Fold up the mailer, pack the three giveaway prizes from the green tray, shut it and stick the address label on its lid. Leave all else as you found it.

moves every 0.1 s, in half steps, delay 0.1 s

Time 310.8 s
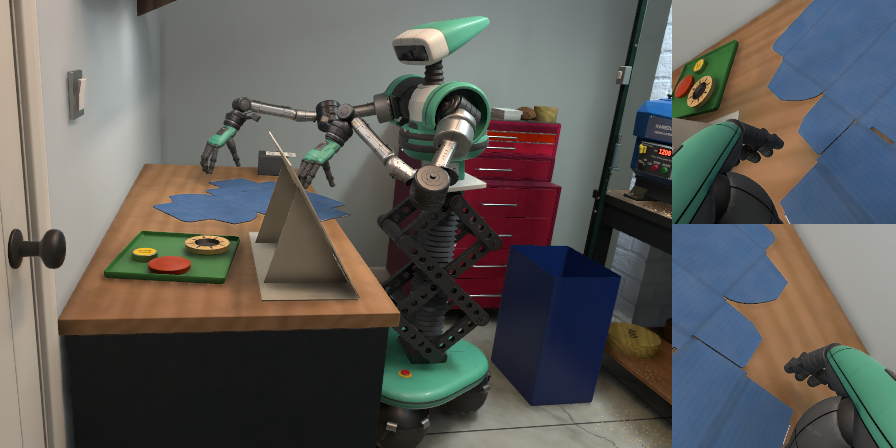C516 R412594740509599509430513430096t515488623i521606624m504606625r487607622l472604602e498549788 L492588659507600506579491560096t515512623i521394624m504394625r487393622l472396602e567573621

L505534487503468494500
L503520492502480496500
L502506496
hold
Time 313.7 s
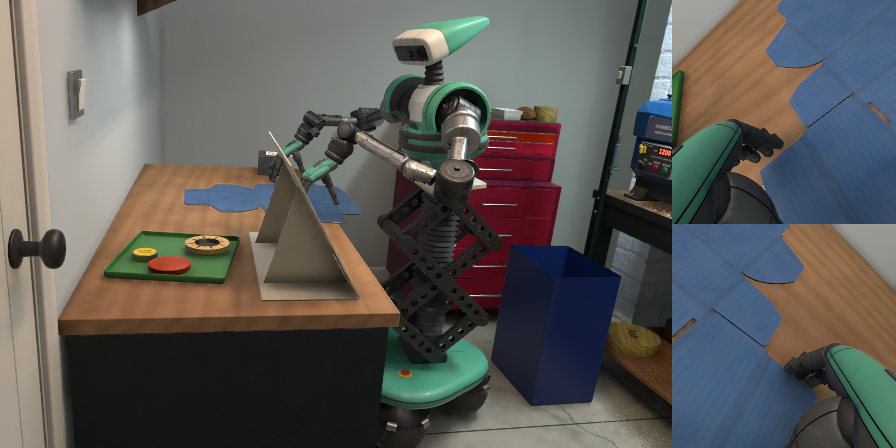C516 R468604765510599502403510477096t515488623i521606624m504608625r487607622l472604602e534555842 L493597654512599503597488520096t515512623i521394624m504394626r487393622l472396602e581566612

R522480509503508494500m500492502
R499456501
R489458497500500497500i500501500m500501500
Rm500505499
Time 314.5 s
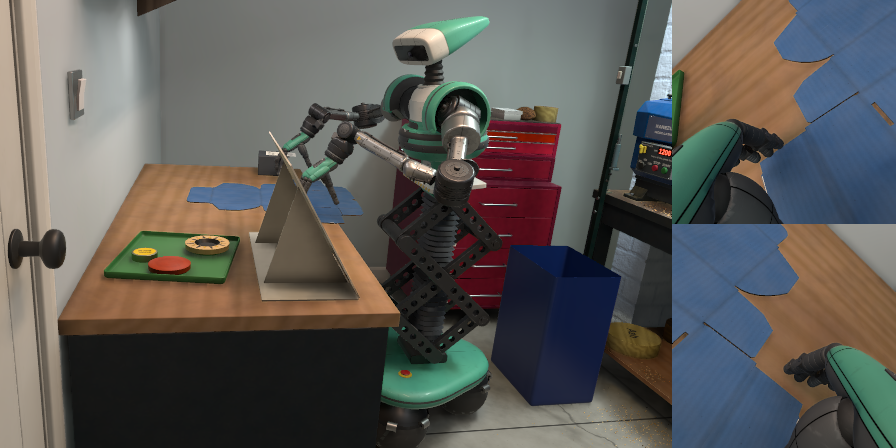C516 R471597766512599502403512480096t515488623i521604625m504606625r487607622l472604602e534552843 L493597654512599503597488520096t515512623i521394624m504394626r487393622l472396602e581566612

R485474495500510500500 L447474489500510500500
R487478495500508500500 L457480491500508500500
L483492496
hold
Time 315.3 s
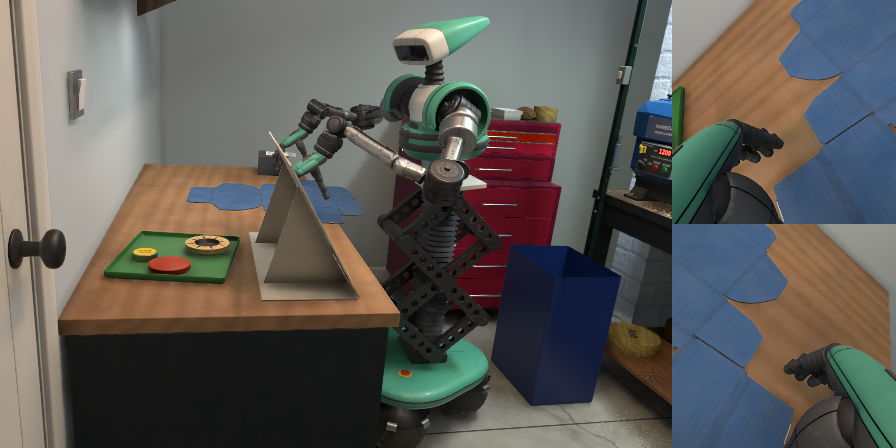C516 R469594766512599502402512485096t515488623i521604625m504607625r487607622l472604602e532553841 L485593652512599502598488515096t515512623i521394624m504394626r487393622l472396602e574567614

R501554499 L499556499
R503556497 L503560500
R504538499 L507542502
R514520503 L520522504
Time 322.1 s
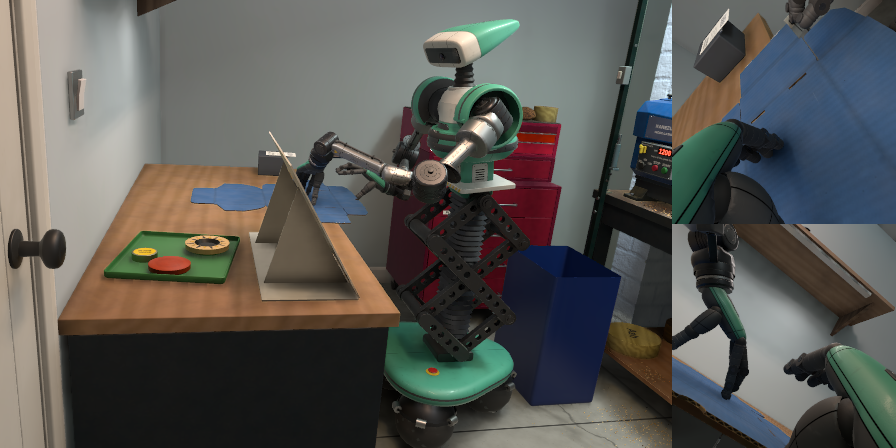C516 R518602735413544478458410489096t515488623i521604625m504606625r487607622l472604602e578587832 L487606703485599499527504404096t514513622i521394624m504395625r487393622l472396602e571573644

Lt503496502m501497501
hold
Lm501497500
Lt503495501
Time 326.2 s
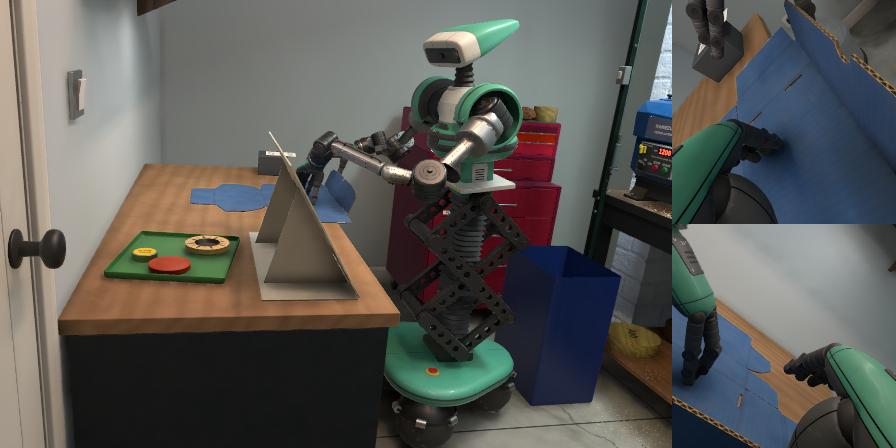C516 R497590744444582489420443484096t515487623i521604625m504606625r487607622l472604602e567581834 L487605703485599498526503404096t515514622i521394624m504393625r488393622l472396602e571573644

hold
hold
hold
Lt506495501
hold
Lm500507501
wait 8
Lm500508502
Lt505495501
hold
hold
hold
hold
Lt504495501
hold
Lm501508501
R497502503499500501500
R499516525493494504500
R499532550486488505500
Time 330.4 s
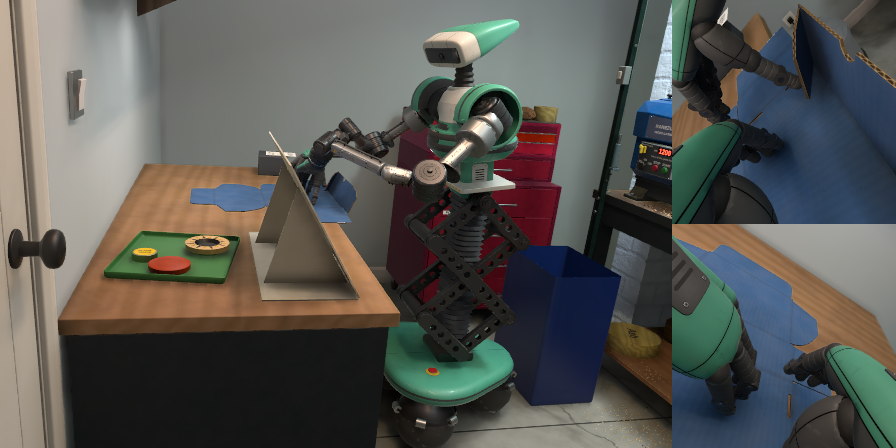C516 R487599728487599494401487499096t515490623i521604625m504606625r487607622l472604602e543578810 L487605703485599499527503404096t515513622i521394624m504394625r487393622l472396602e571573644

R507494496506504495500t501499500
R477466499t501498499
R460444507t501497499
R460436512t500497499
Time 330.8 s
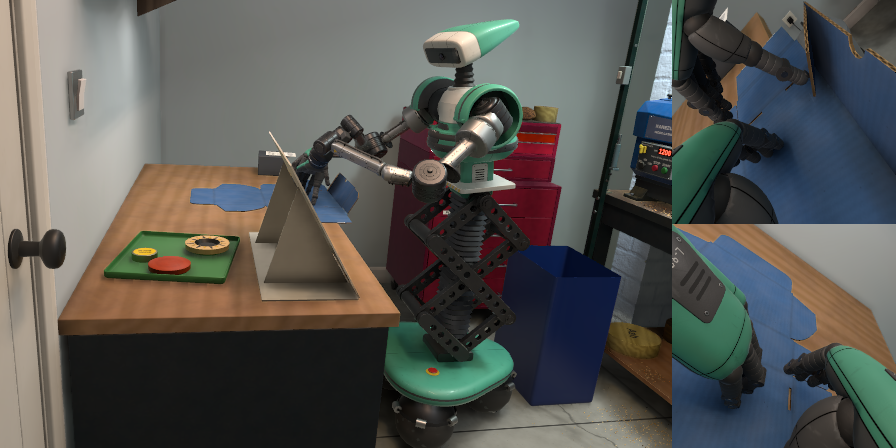C516 R484591729490599496401490501096t517488623i521604625m504606625r487607622l472604602e540576807 L487605703485599498527503404096t515513622i521394624m504394625r488393622l472396602e571573644

R462432518t499499500
R468434521e476468503
R478456515t499500500
R491482505
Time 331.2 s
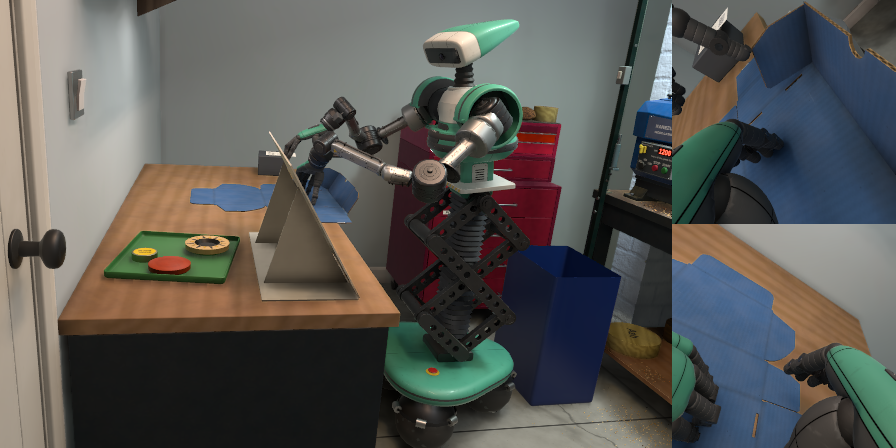C516 R479580732490599496401490501096t515488623i521604625m504606625r487607622l472604602e536570807 L487605703485599498527503404096t515513622i521394624m504394625r488393622l472396602e571573644

hold
hold
hold
Lm501504501
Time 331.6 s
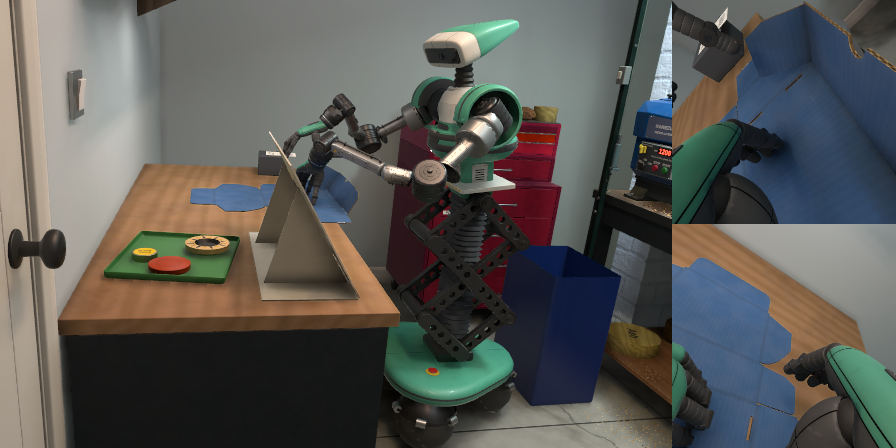C516 R479580732489599496401489501096t515488623i521604625m504606625r487607622l472604602e536570807 L487605703485599498527503404096t515513622i521394624m504394625r487393622l472396602e571573644

R496504498
hold
R497504500
hold
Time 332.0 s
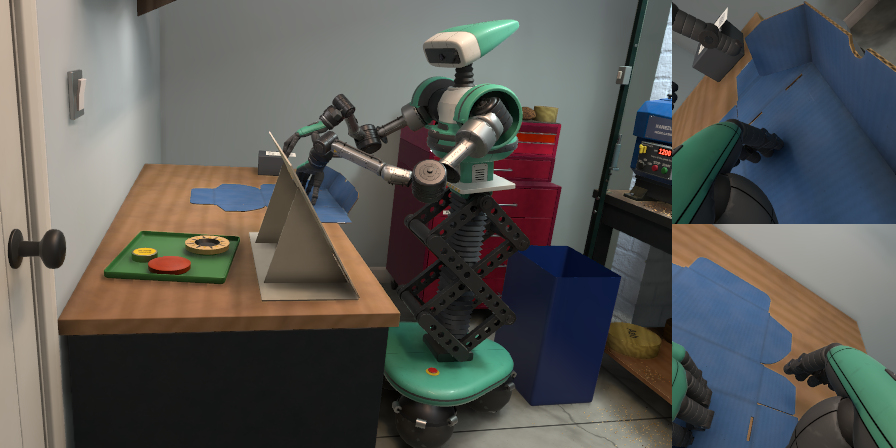C516 R479580732489599496401489501096t515488623i521604625m504606625r487607622l472604602e536570807 L487605703485599498527503404096t515513622i521394624m504394625r487393622l472396602e571573644

Lm500504501
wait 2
Rm500499500
Ri498502499m500485500r500492501l500498501
Ri496502499m501453485r500462496l502480507
Ri495502499m502445465r502437471l505449498
Rm502458454r502446450l507438471
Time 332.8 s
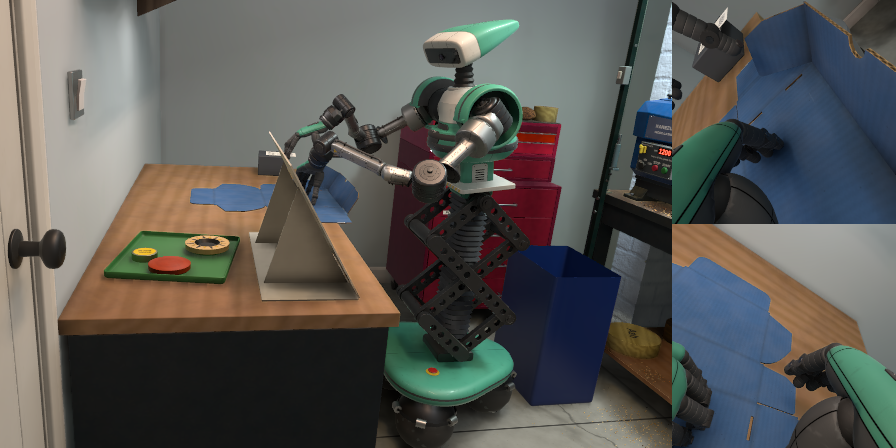C516 R479580732489599496401489501086t515488623i518605624m504573618r487581621l473592607e536571807 L487605703485599498527503404096t515513622i521394624m504394625r487393622l472396602e571573644

Rm502482465r502473451l505458452
Ri499500500r501495473l502485463
Rm500499494
Rr500501497l501500497
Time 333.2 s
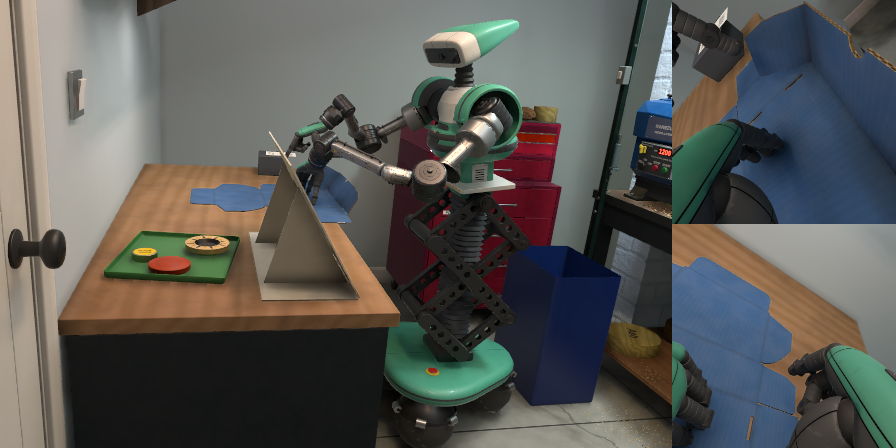C516 R479580732489599496401489501072t515488623i516606624m506544576r490540568l478538564e536571807 L487605703485599498527503404096t515513622i521394624m504394625r488393622l472396602e571573644

Rm500500499r500500498l501500498 Lm500503501
R496502498500498500500t500507502i500498501r500500499l500501497
R490502501501486501500t500512502i500493502l500501497
R483502502501472501500t500515501i500489502
R480502505501464501500t500511498i500488501
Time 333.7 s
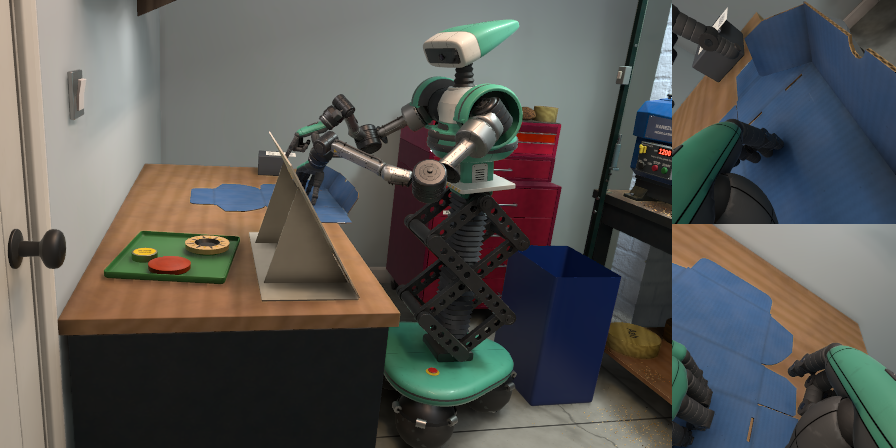C516 R478580733489599496401489491057t515499625i515599626m506544574r490540566l479539560e536570809 L487605703485599498527502404096t515513622i521394624m504394625r488393622l472396602e571573644

R480502505501460501500t500509493i500488495
R478502506500460503500t500509487i500490491
R478502506500462503500t500510484i500489484
R477504507501462501500t500509493i500494495
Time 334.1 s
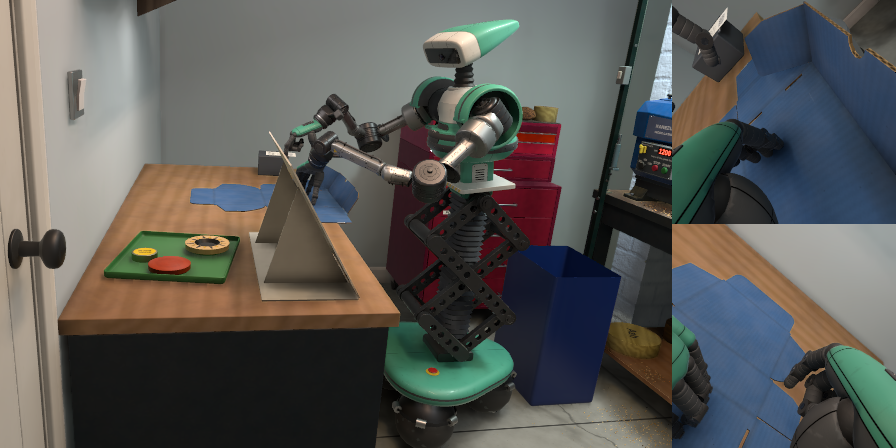C516 R474581733489599494406488467038t516511616i515584619m506544574r490540566l479539560e538569815 L487605703485599498527503404096t515513622i521394624m504394625r488393622l472396602e571573644

R476504506500460500500t500513498i501485493m500500498r500501498l500501498 Lm501503501
R474504510499462501500t500501497i500499495m500499500r500501500l501500500
R474502510499462501500t500505498i501494498m500500499r500500499l501500500
R475504512500462503500t500496497i500505498m500500501r500500501l500500501e498484515
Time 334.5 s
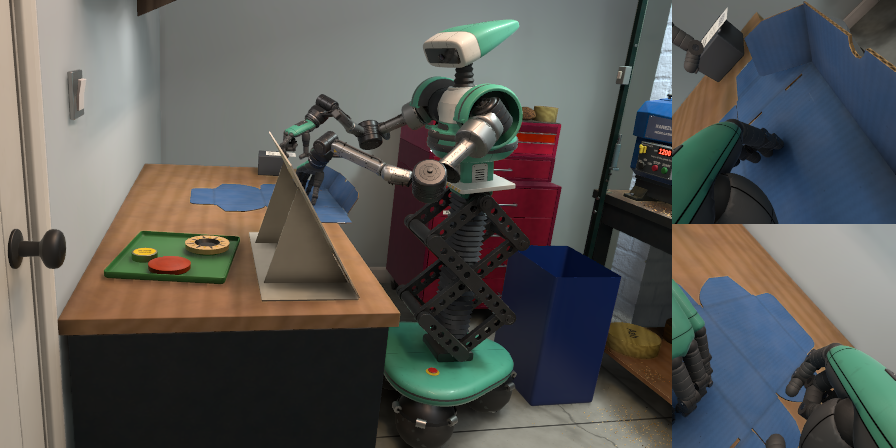C516 R470581735490599492419487442024t516520609i516574609m506543574r490540565l479539559e538567819 L487605703485599498527503404096t515513622i521394624m504394625r488393622l472396602e571573644

R474504510499462501500t500497499i500503498
R474508510499462501500 Lm500503501
R473510512499460501500
R472516514499460501500t500499500
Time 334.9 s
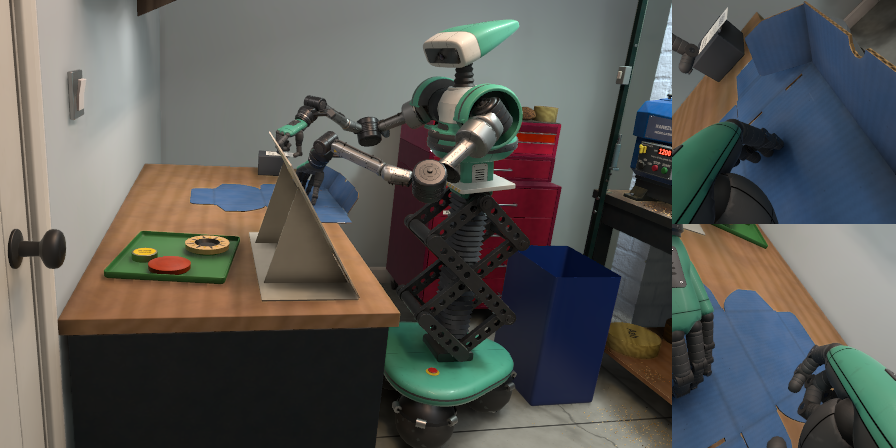C516 R465582737491599489438486423029t516517607i516578608m506544574r490540566l478539560e537564820 L487605703485599498527503404096t515513622i521394624m504394625r487393622l472396602e571573644

R471522516499462501500
R470530517499462501500
R468536518497460503500
R469542520497460503500
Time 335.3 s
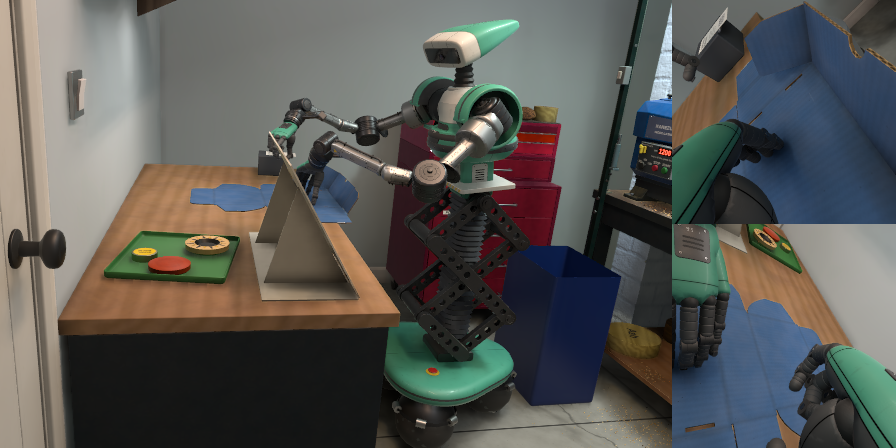C516 R460587741494599486462485409029t516516607i516578607m506544574r490540566l478539560e535563815 L487605703485599498527503404096t515513622i521394624m504394625r488393622l472396602e571573644

R468544521499462501500
R466546523497462500500
R468546521497462500500
R478534515499476501500
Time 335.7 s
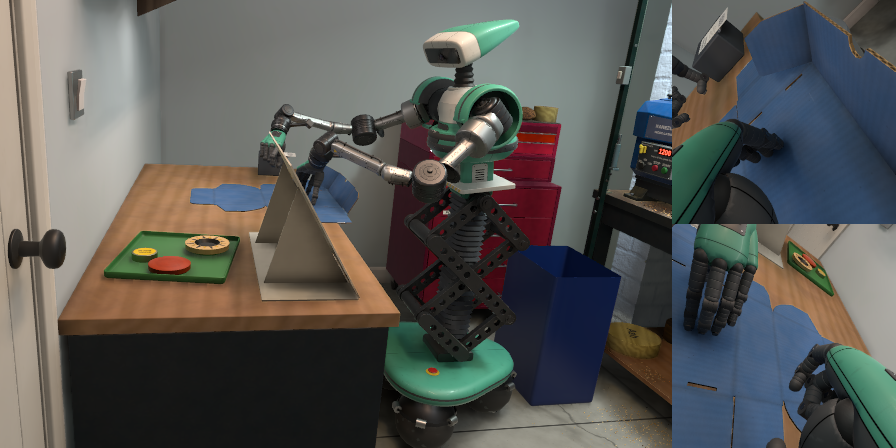C516 R454596745498598483489483402029t516516607i516578607m506544574r490540566l478539560e530560805 L487605703485599498527503404096t515513622i521394624m504394625r487393622l472396602e571573644

R491516505501490501500
R497504503
hold
hold
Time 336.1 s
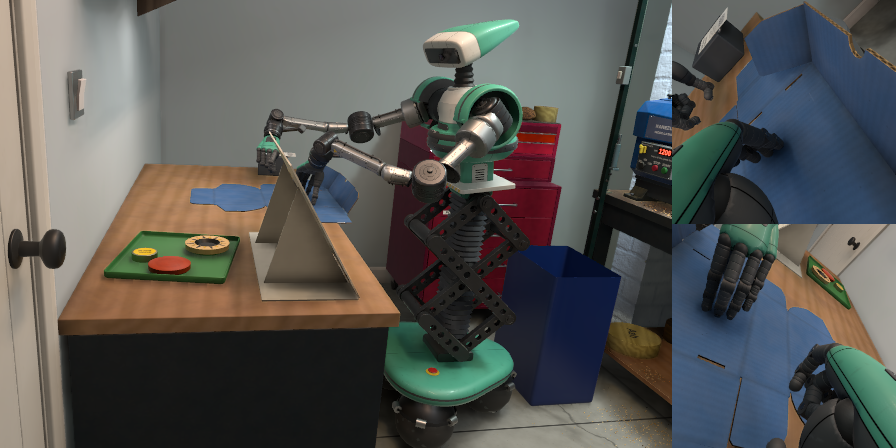C516 R452599747499598483497483402029t516516607i516578607m506544574r490540566l478539560e528559803 L487605703485599498527503404096t515513622i521394624m504394625r487393622l472396602e571573644

hold
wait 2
R496530504
R494556505499502499500
R496558501
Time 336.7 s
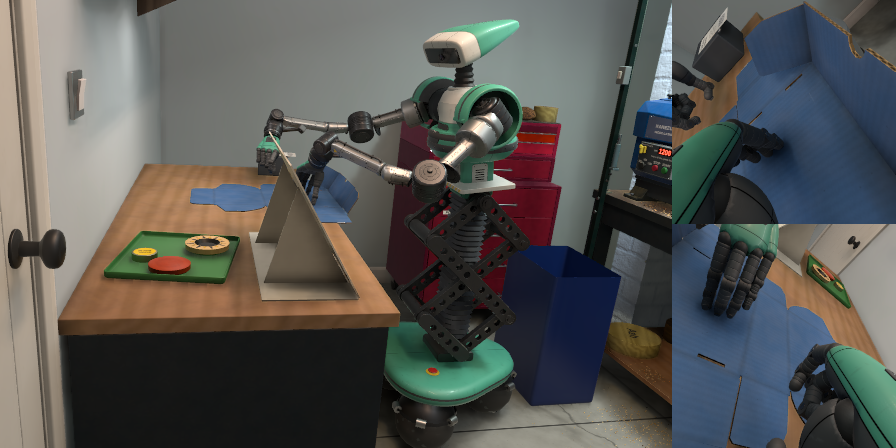C516 R452602747499599483496483402029t516516607i516578607m506544574r490540566l478539560e529560802 L487605703485599498527503404096t515513622i521394624m504394625r487393622l472396602e571573644

R496538496
R499520490
R500508489
R500502489
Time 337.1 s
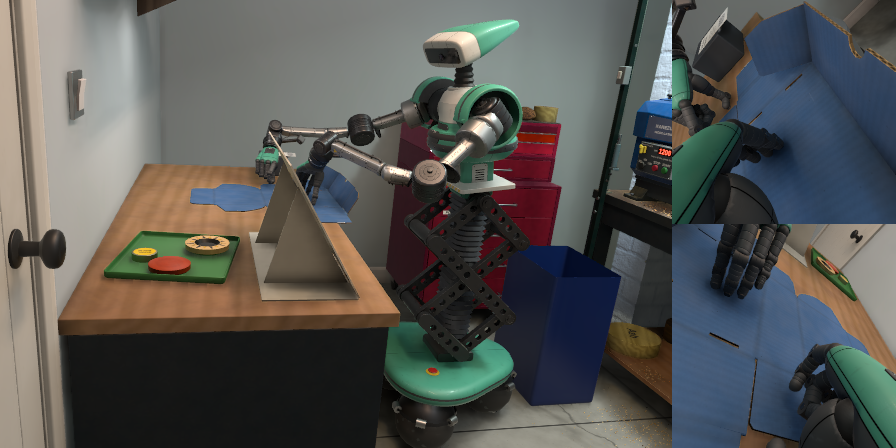C516 R452609746499598482496482402029t516516607i516578607m506544574r490540566l478539560e529561800 L487605703485599498527502404096t515513622i521394624m504394625r487393622l472396602e571573644

R500498489
R499480490
R499462490496500501500
R499450487487500501500t501501499
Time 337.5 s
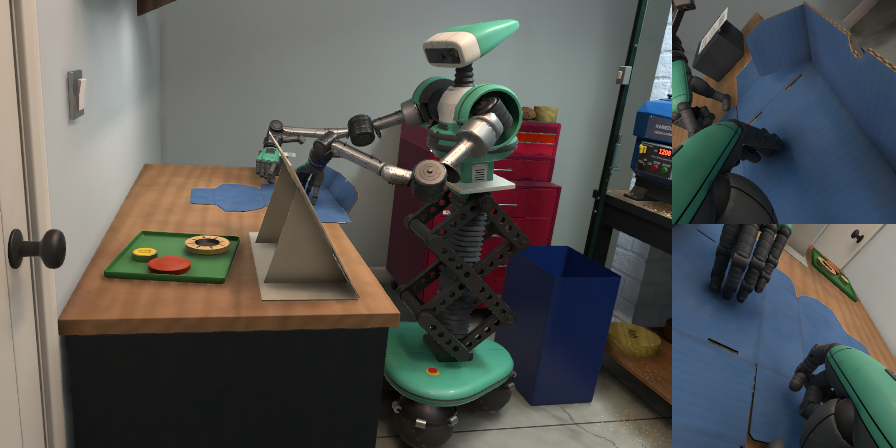C516 R452605745499598481496481402031t516515608i516578607m506544574r490540566l478539560e529561801 L487605703485599498527503404096t515513622i521394624m504394625r488393622l472396602e571573644

R502452485482500501500
R504454478477500499500e504502513
R504458472476500500500
R504464469473500500500
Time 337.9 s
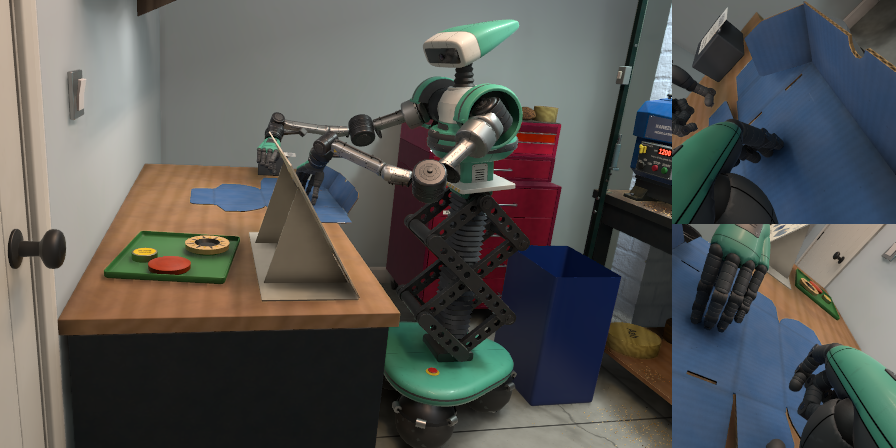C516 R453596740499595469496469405030t516516607i516578607m506544574r490540566l478539560e530562803 L487605703485599498527503404096t515513622i521394624m504394625r487393622l472396602e571573644

R504470466473500500500
R507476461476500500500
R508484455480500502500
R510500442487500507500
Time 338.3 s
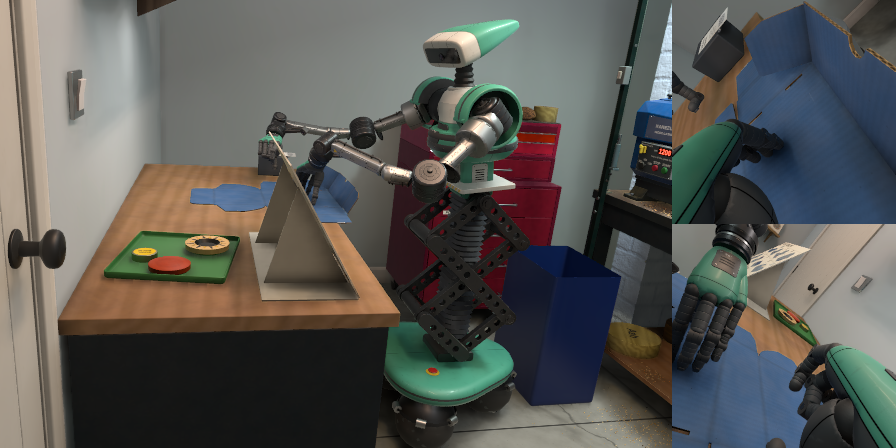C516 R455590732498588453496453412030t516516607i516578607m506544574r490540566l478539560e532565802 L487605703485599498527503404096t515513622i521394624m504394625r487393622l472396602e571573644

R510518434494500511500
R510532431501500516500
R507542437508502517500
R505548449511502515500
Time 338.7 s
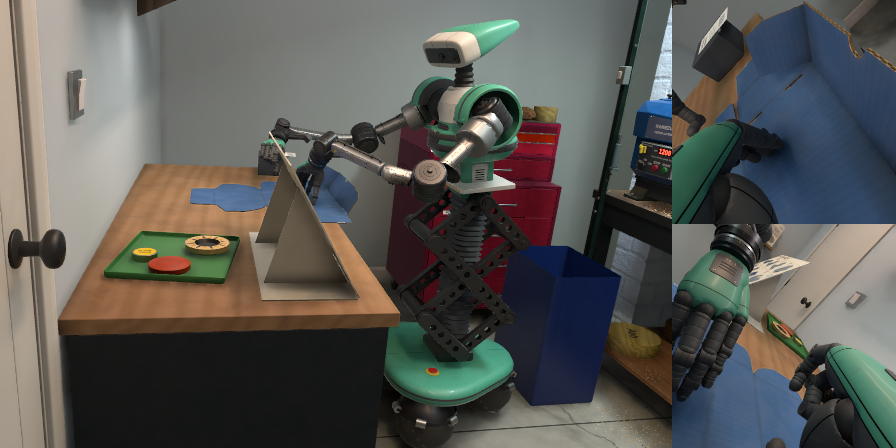C516 R457595717488587451501451413030t516516607i516578607m506544574r490540566l478539560e533570797 L487605703485599498527503404096t515513622i521394624m504394625r487393622l472396602e571573644

R503548462511502512500 Lm500502501
R501546472509502510500
R498534483508502512500
R493492510508502514500
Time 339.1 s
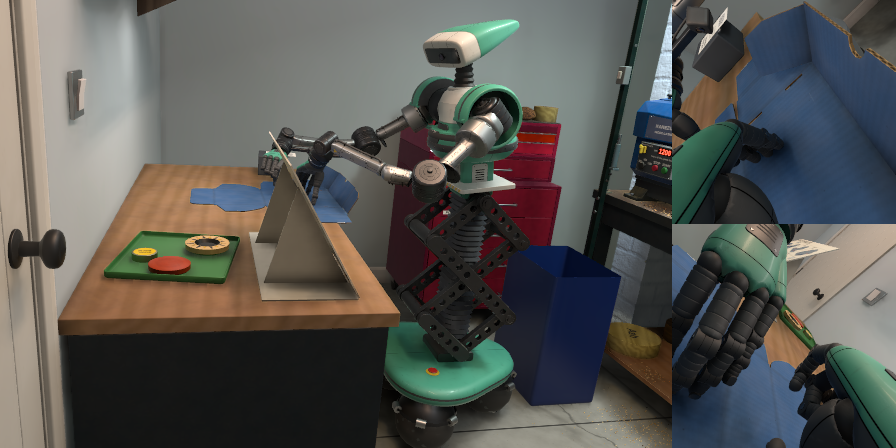C516 R458603712482588457504457410030t516516607i516578607m506544574r490540566l478539560e535572794 L487605703485599498527503404096t515513622i521394624m504394625r487393622l472396602e571573644

R487452539509504516500
R481448569509504519500e500486562
R478466583508504517500
R481470586505502512500
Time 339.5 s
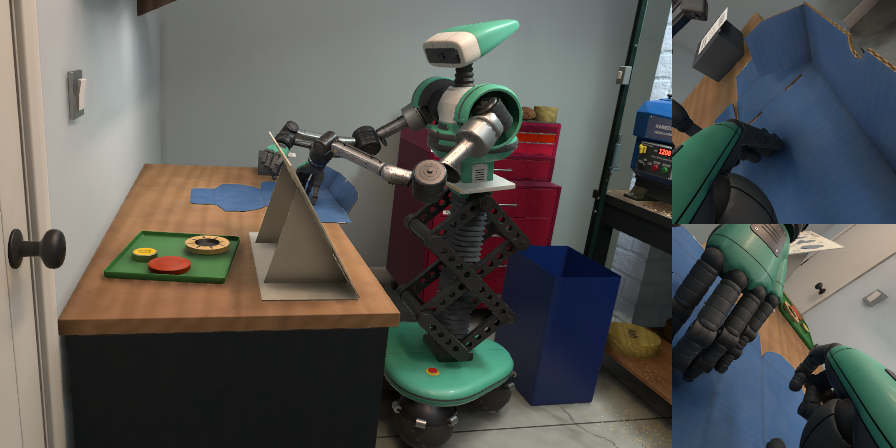C516 R455595721469588463507464407030t516516607i516578607m506544574r490540566l478539560e536571805 L487605703485599498527502404096t515513622i521394624m504393625r487393622l472396602e571573644

R487458574503502506500 Lm500503501
R496434552
R504420529
R505444512
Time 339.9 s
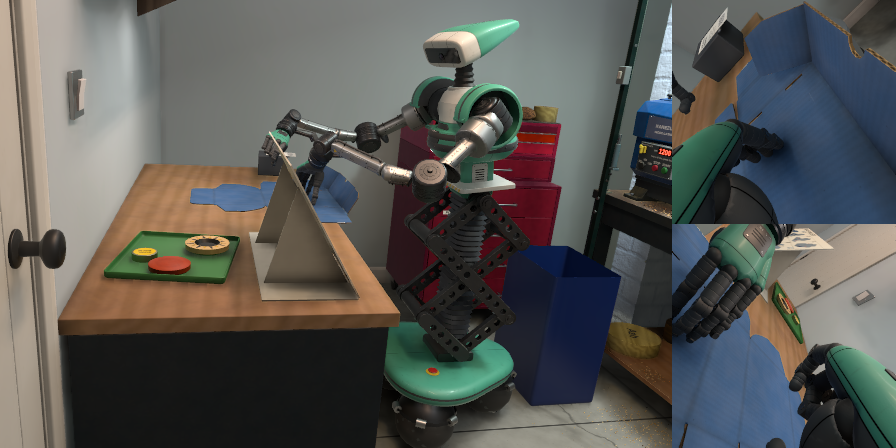C516 R453584735465587465507465406030t516516607i516578607m506544574r490540566l478539560e536567813 L487605703485599498527502404096t515513622i521394624m504394625r488393622l472396602e571573644

R500480503
hold
hold
hold
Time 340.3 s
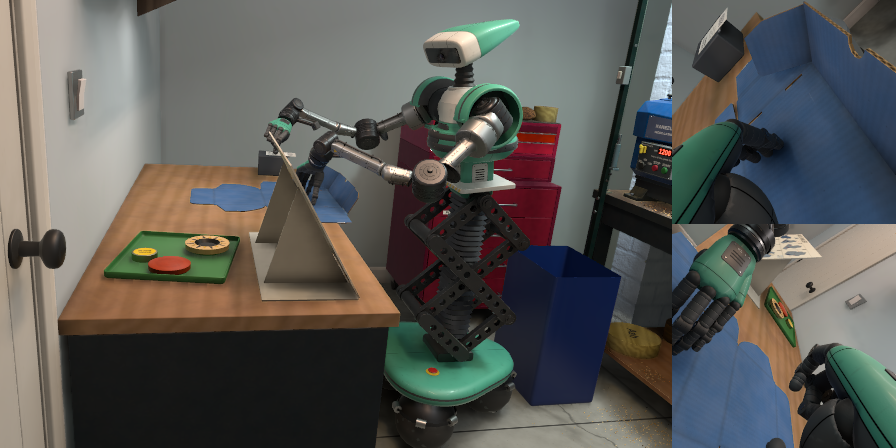C516 R454579736465587465507465406030t516516607i516578607m506544574r490540566l478539560e536566813 L487605703485599498527503404096t515513622i521394624m504394625r487393622l472396602e571573644

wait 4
Lm501503500
hold
R497502500
hold
hold
Lm500503501
Lm500503502
hold
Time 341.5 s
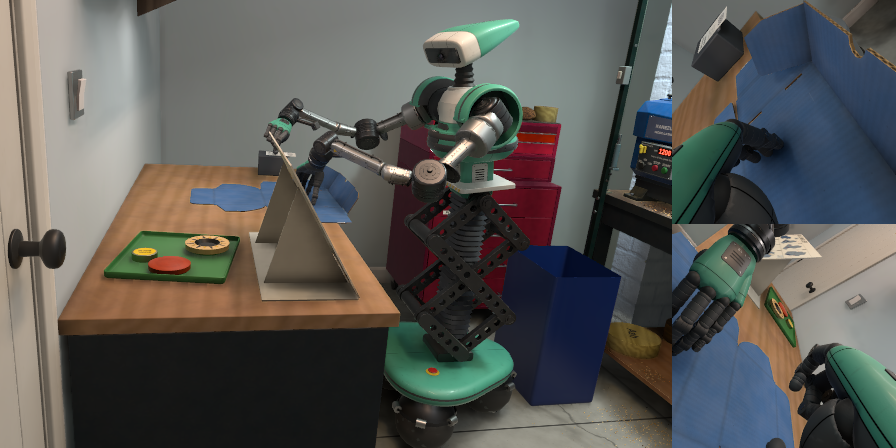C516 R454579736465587465507465406030t516516607i516578607m506544574r490540566l478539560e536566813 L487605703485599498527502404096t515513622i521394624m504393625r487393622l472396602e571573644

hold
hold
R490492536
R483486570501500499500
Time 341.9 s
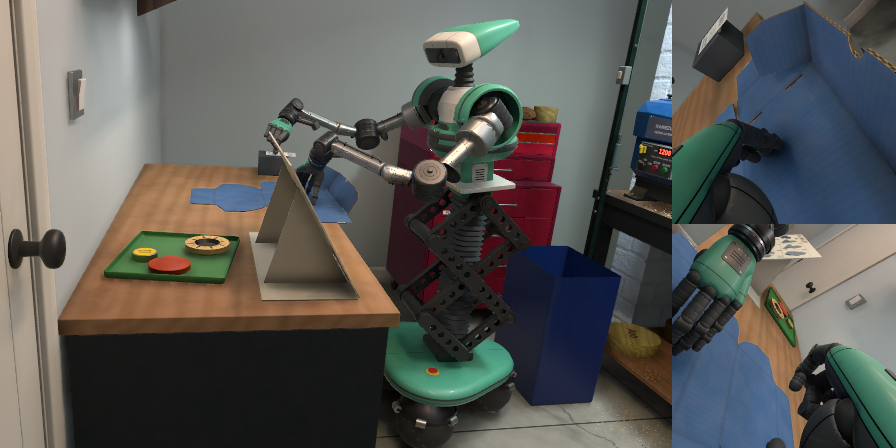C516 R453577740465587465507466406030t516516607i516578607m506544574r490540566l478539560e536566814 L487605703485599498527503404096t515513622i521394624m504393626r488393622l472396602e571573644

R481502569506500489500
R487532539511500479500
R489554515513500472500
R490562504515502470500
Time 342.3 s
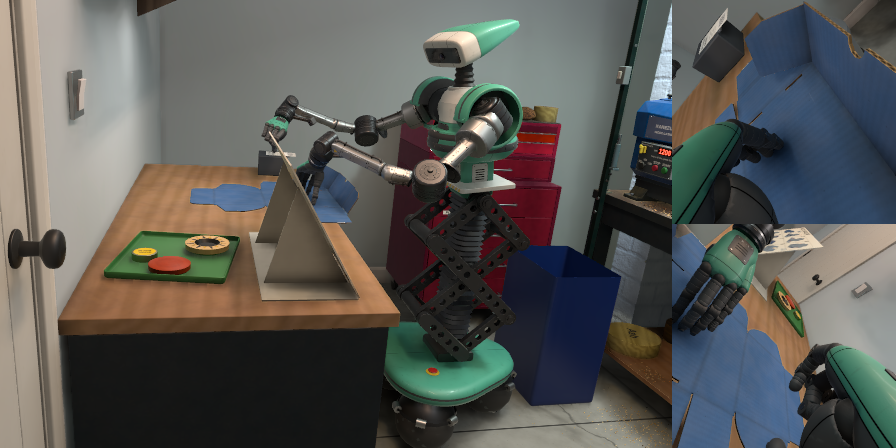C516 R451585748479594472502471404030t516516607i516578607m506544574r490540566l478539560e534563814 L487605703485599498527503404096t515513622i521394624m504394626r488393622l472396602e571573644

R490568501515502470500
R492572500515502470500
R494574500512500475500 Lm501503500
R496570498509500483500
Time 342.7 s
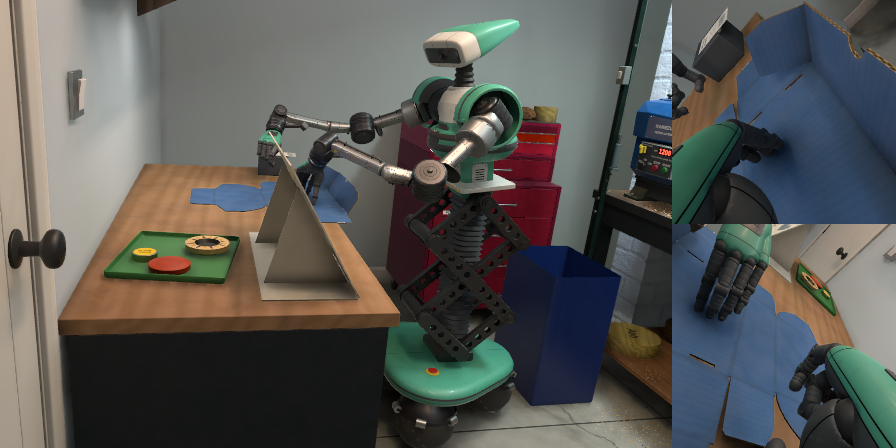C516 R451597749496598480497480402030t516516607i516578607m506544574r490540566l478539560e529559805 L487605703485599498527503404096t515513622i521394624m504394626r487393622l472396602e571573644

R497558494
R499544487
R499524484
R501510483
